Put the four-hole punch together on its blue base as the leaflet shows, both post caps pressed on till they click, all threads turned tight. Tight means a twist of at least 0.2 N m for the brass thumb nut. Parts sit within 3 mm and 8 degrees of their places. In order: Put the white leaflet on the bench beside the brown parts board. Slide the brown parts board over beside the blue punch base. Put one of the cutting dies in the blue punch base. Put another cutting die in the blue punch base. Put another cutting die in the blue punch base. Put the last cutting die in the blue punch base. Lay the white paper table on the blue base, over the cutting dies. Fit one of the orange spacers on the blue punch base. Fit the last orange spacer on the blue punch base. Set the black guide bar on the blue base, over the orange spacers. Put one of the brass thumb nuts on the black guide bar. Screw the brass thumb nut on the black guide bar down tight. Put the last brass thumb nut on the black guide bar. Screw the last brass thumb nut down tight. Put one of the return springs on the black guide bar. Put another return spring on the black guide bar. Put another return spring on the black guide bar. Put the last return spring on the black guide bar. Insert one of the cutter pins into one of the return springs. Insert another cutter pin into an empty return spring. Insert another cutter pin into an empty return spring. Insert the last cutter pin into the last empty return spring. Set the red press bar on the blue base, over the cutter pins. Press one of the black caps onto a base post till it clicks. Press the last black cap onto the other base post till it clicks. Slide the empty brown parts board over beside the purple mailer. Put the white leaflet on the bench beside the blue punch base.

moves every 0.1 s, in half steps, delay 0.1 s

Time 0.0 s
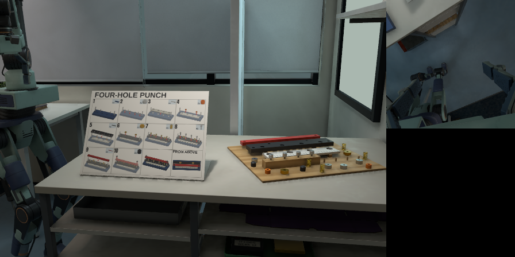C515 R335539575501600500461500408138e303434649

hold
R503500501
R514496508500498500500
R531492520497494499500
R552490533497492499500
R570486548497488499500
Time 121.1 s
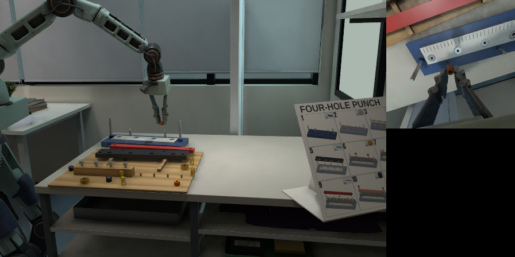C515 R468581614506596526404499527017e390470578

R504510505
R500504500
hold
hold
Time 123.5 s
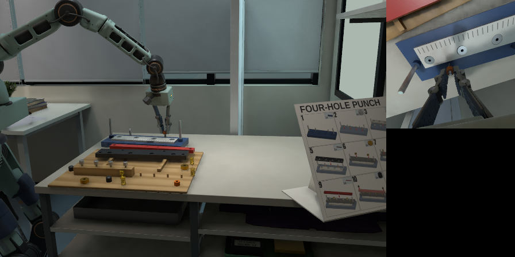C515 R470593617508596527404499529016e394477579

R500512500
R500506500
R500504500
hold
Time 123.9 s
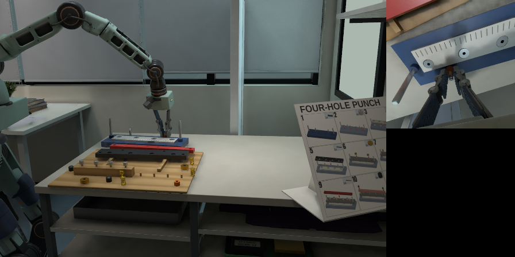C515 R470596617508596526404500529016e395479580

hold
hold
hold
R500500500500500500515
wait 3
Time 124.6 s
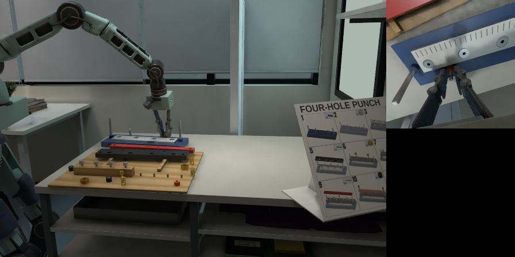C515 R470596617508596526404500529024e395479580

hold
hold
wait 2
R499484496
R498468490
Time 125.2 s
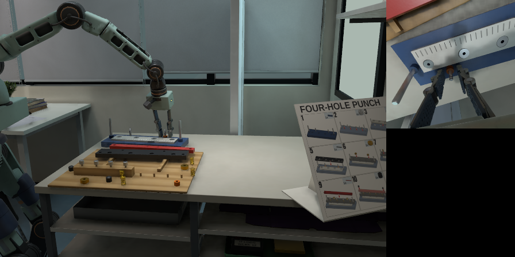C515 R470596617508596526404500529031e395479580

R497456482
R497454469500504500500
R503462441500512500500
R507476414499518503500
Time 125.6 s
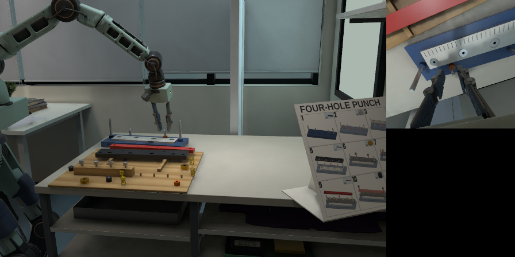C515 R470586611509596526405500532031e392473577

R512486392499524503500
R514490387500526500500e492490447
R513496383500526500500
R514500381500528500500
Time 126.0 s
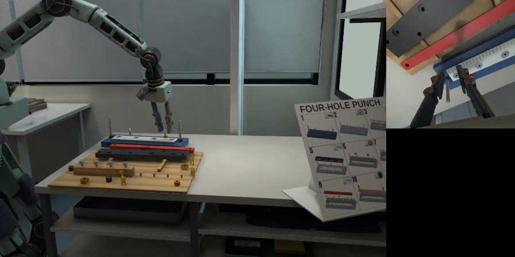C515 R473583588513596524412500548031e390469568

R514502383500528500500
R514502383500526500500
R514504381498526501500
R516506380498528501500
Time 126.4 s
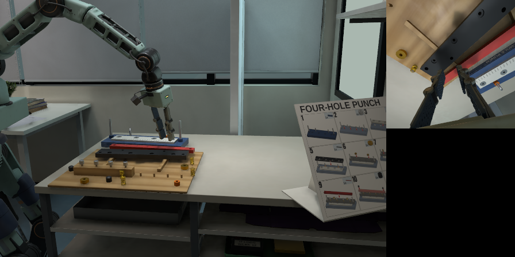C515 R476584562517596521424499565031e390471558

R515508385500528500500
R515508385500528500500
R516510380499528498500e505536451
R517512384499528498500e505542451
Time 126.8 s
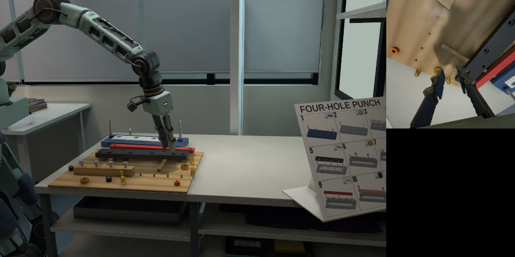C515 R479585540520596518437499578031e391476549

R518514386497528499500e509550456
R517516390498526501500
R514518404500524500500
R513520422499520498500
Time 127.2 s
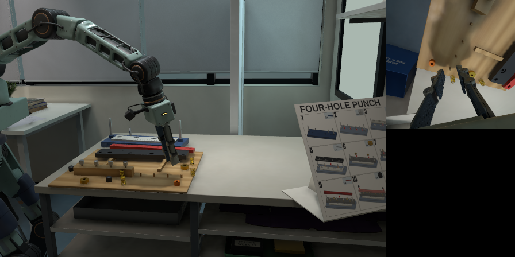C515 R483588515523596513454499589031e393488539

R512518453499512498500
R509516473497506499500
R505510490
hold
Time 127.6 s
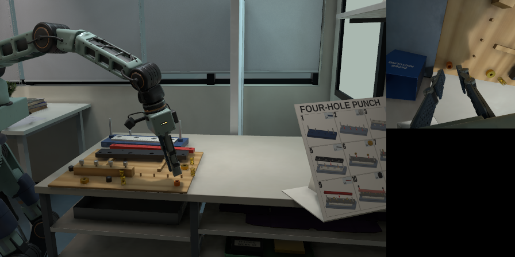C515 R486592502524596511464499593031e394499534

hold
hold
hold
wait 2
R502506499502502499500
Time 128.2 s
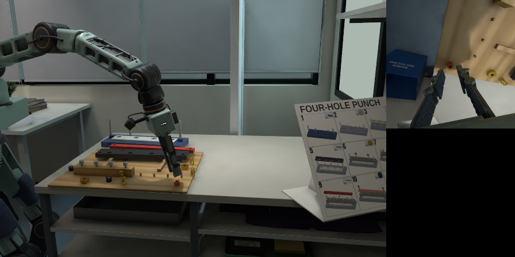C515 R486592502525596510464499593031e394499534

R503516501
R505526502502502499500
R508530503
R505528502
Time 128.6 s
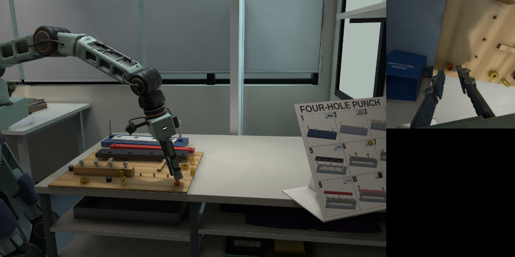C515 R487596502525596511465498594031e395501533

R505522502
R504514500
R503508501
R500504500
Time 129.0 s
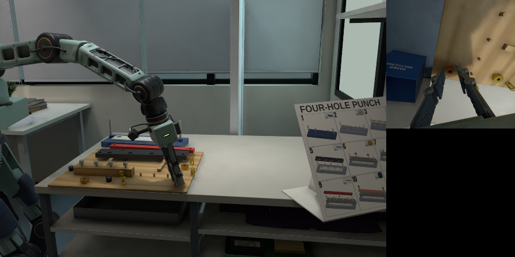C515 R488600503525596511465498594031e396506533

R500502500
R500502500500500500469
hold
hold
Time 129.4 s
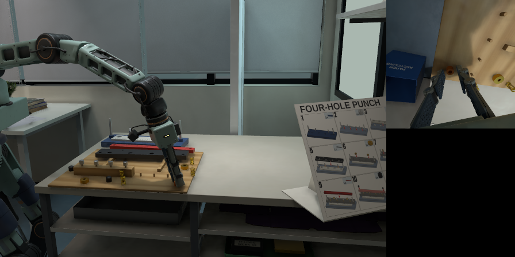C515 R488601503525596511465498594028e396507533

hold
hold
hold
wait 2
R500486500
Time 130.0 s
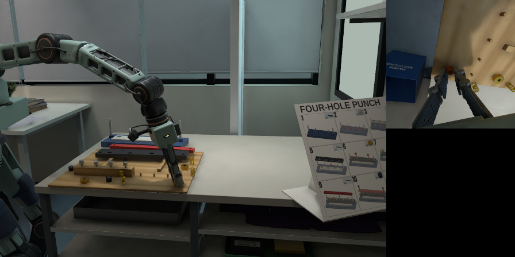C515 R488601503525596511465498594017e396507533

R500472504
R489464526500494500500
R477464552500488500500
R465466580498484501500
